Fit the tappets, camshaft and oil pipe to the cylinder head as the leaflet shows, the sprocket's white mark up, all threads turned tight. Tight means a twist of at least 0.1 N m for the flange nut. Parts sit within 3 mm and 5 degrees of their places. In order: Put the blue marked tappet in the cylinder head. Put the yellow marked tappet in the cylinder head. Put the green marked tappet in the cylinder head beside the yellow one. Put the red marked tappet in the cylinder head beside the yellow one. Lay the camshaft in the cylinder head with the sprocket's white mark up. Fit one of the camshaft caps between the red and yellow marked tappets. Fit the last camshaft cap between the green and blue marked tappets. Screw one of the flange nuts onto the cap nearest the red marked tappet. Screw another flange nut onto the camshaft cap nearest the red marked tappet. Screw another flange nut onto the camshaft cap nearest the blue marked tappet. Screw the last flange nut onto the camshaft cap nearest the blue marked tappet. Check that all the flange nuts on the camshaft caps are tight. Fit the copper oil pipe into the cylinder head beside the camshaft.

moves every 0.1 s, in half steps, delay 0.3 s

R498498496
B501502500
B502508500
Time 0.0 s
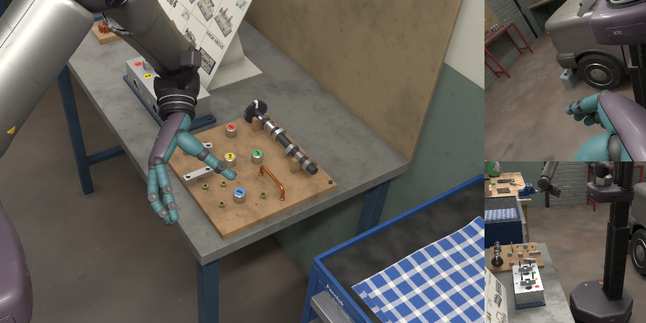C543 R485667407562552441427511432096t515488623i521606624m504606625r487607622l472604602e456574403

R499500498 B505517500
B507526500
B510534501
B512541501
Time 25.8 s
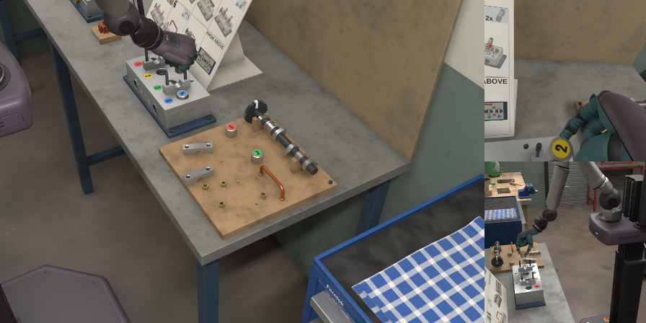C543 R461706558498591541600499507013t516527624i515566625m507545563r490542556l478542551e416578509

R454594565502492499500
R473594536
R487578515502496499500
R493548504
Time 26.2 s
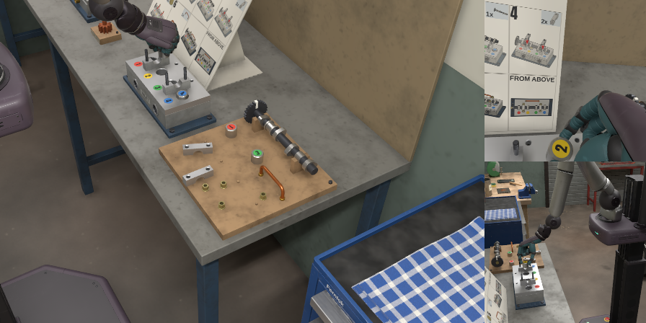C543 R449710576497591541599498511013t516527624i515566625m507545563r490542556l478542551e408580524

R497524499
hold
hold
hold
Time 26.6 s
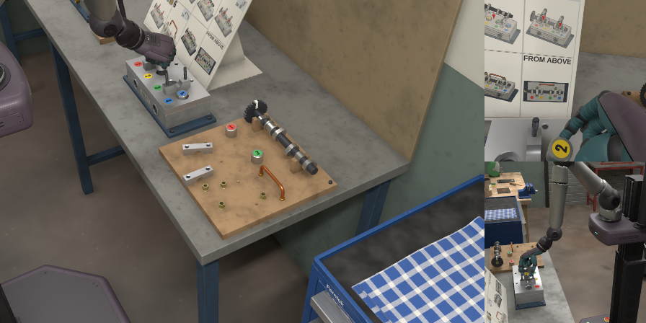C543 R447721579496591542599498513013t516527624i515566625m507545563r490542556l478542551e415590532

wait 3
R502500495
hold
hold
R500498496
hold
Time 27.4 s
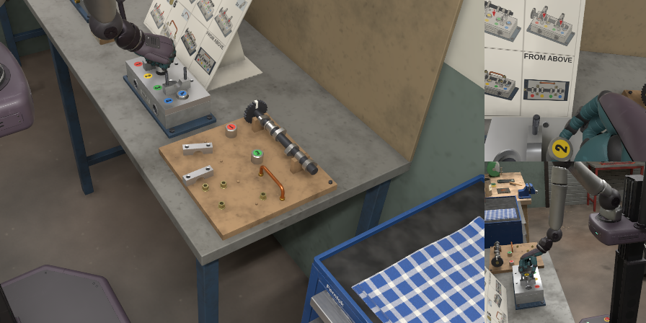C543 R447722580497591542599498513013t516527624i515566625m507545563r490542556l478542551e416592533

hold
R498500496
R497504495
R497510495
R498514496
R499516498
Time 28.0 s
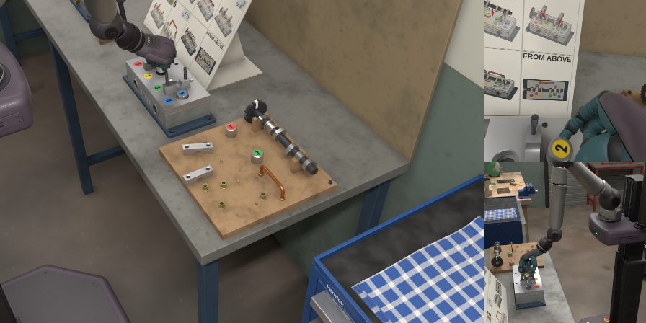C543 R447722579497591542599498513013t516527624i515566625m507545563r490542556l478542551e416592533

R499518498
R499514498
Rt501514497i502486496r500501500
Rt500505499i500495499
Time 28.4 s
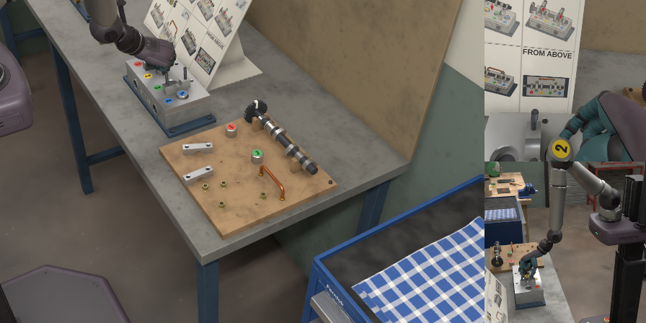C543 R447725579496591542599498513013t516527624i515566625m507545563r490542556l478542551e417594534

R501502497t500499500i500501500r500499500
Rt500497500i500503500r500499500
Rt500496500i500504500
Ri500503500
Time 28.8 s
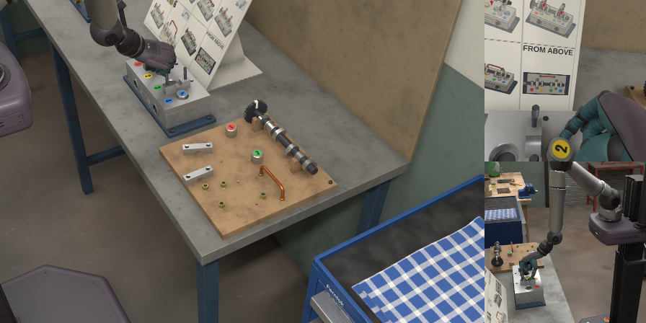C543 R447726579497591542599498513014t515526624i515566625m507545563r490543556l478542551e419595535

R498498496
Rt500498500
hold
hold
Ri500501500m500499504r500500503l500499501
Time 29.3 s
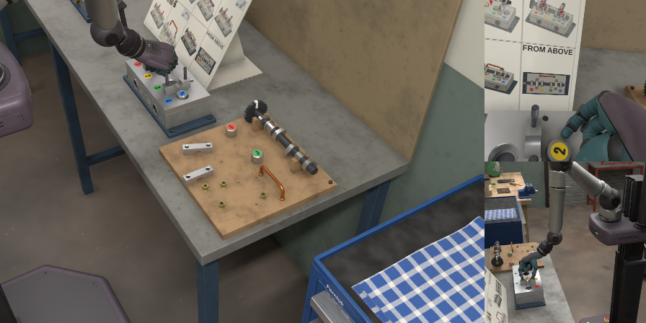C543 R447727579497591542599498513020t515523624i515570625m507545563r490542556l478542551e419596535

Rm500500506r500499503l501497503
Ri500501500m500500506r500499507l501498505
Ri500501500m500500506
Rm500499505r500500503l500500502
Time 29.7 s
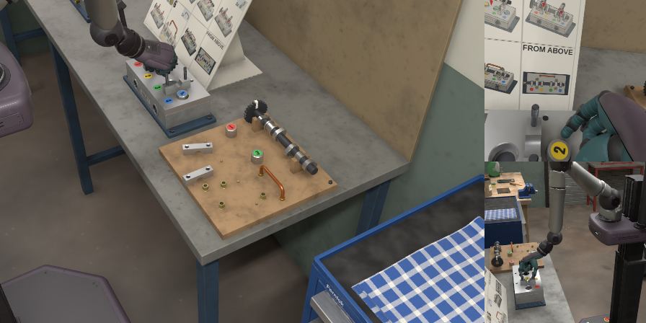C543 R447727579497591542599498513021t515521624i515571625m507544564r490542556l478542551e419595535

R499496498m500500502r500500502l500500502
R499478498497498499500m500500502r500500502
R501452497495494498500t500496500i500504500r500500502
R508414489483484497500r500500502l500500502
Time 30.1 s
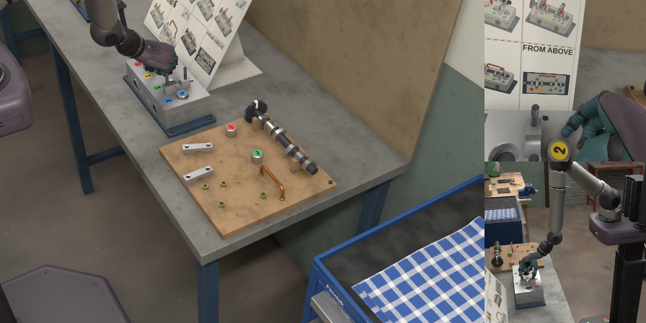C543 R447727579497591542599498513022t515521624i515573625m507543573r490540563l478540556e419595535

R521388479470474495500
R546388453457462490500l501500501
R568410426451454486500l501500501
R591448401449452483500
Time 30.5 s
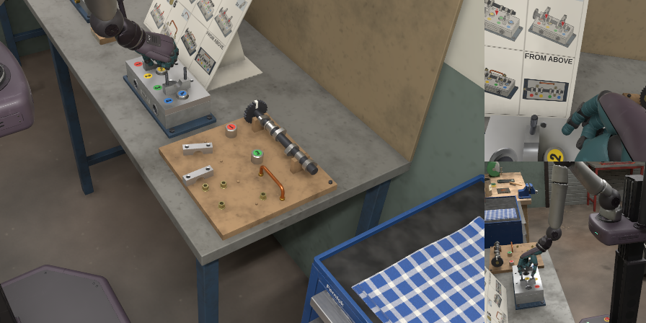C543 R447721579496592539599497516026t515518624i515576625m507544574r490540565l478540558e415590532

R604486386453454481500
R608516379457458481500
R607534378462460481500
R605544379465462479500
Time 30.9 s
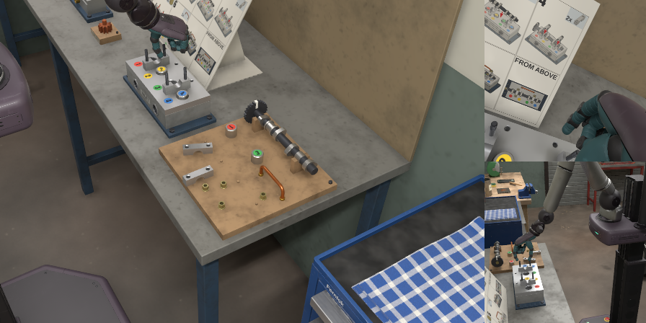C543 R458707567497599513592498540028t515517624i515576625m507544574r490540566l479540559e405578524

R603550379469464478500
R603552379470464475500
R601554380471466474500
R601554380471464472500
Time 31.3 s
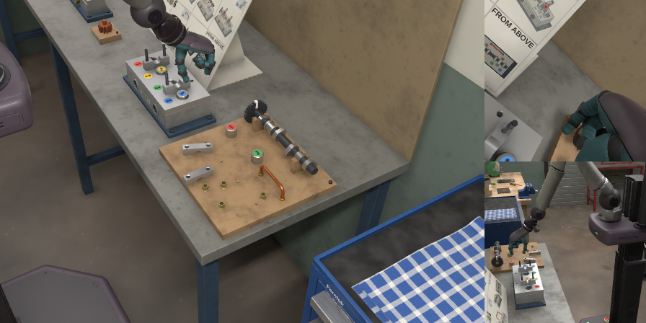C543 R473711551505600494582499557028t515517624i515576625m507544574r490540566l479540560e415580516

R600556381472464471500
R596558383475464472500
R587558392478468473500
R569552414483472475500e556568474
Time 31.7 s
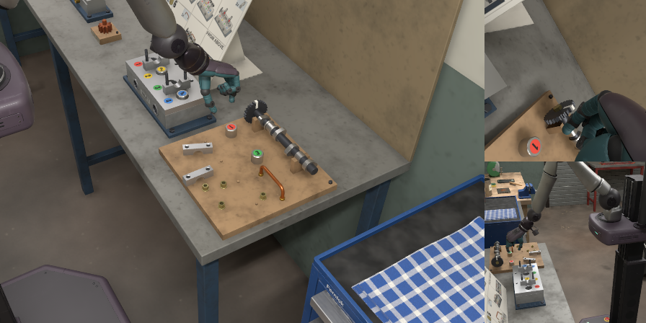C543 R490719532521596481570499571028t515517624i515577625m507544574r490540566l479540560e428588509

R548544438488478479500
R527528464
hold
R503506492
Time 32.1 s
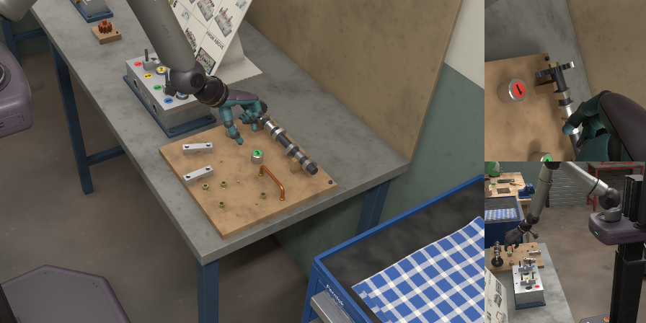C543 R506728514539588474555500584028t515517624i515577625m507544574r490540566l479540560e438598503

hold
hold
hold
hold
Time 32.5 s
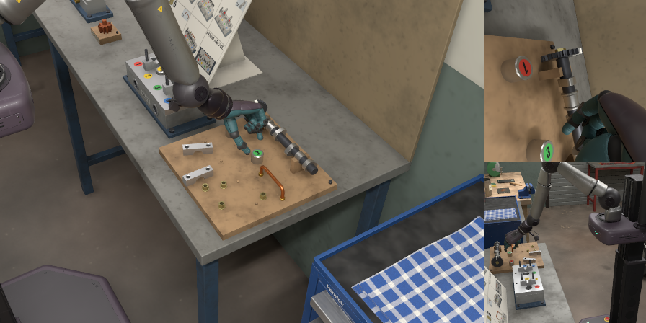C543 R508731511544586474551500586028t515517624i515577625m507544574r490540566l479540560e442603502

hold
R498498501
R496498502
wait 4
R505508497
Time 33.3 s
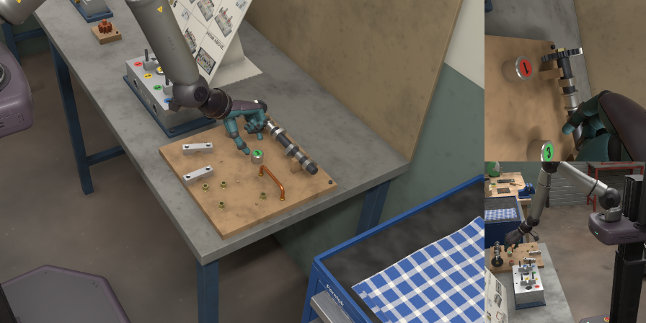C543 R508731511544586474551500586028t515517624i515577625m507544574r490540566l479540560e442603502

R510518493
R513528491
R512532492t500506500i500494500
R508530494t500512500i500488500
R504528496i500488500
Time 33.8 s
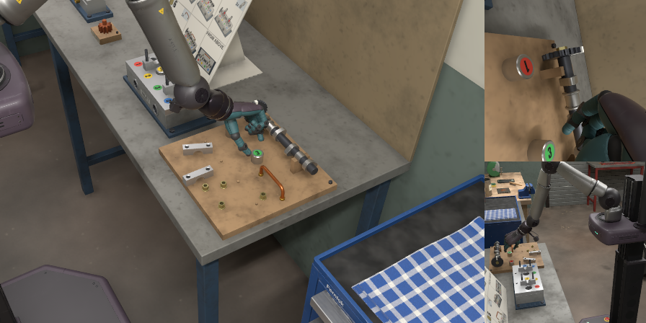C543 R509732511544586474551500586028t515517624i515577625m507544574r490540566l479540560e442604502

R503518496t500501500i500497500
Rt500507499i501492498m500500499r500500498l500500499
Rt502515496i503485495m500500497r500500497l500500497
Rt502520494i503482494r500500497
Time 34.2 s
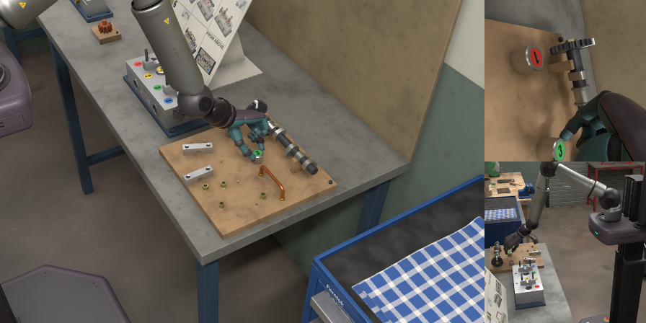C543 R511737510544586474551500586014t515526624i515567626m507544574r490540566l479540560e445609502

Rm500500497r500500497l501500497
R497498499t502520494i502481494m500500497r500500497
R497484499m500500497r500500497l501501498
R499468498m500500497r500500497l500500498
